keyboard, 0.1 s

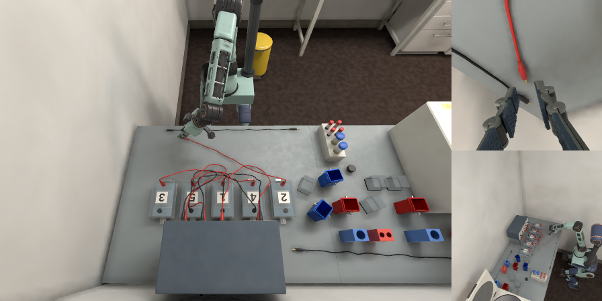R -208 832 499, -55 82 17, -30 0 -95, 27. Base. Camera 889, 0 90 44, 100 0 0

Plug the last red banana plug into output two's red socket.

> f6 e1
